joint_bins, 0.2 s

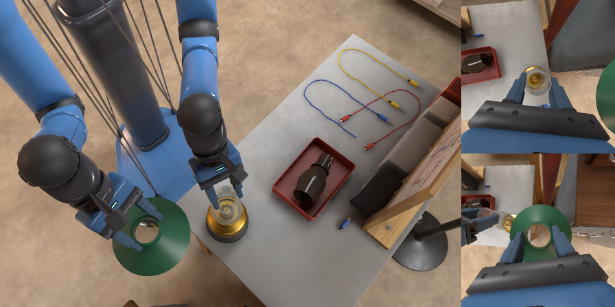R joints 11 3 135 14 -110 160, 478 -242 339, 48 14 -87, 29 -96 1, 55. L joints -38 16 103 -10 -94 -160, 516 -72 263, 43 -11 -90, -26 -97 0, 46. Torso joints 779. Base. Camera 673 -204 967, -29 27 -92, 67 74 0

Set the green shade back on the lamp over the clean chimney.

128 128 128 128 128 128 139 128 128 128 128 128 128 109 128 128 128 128
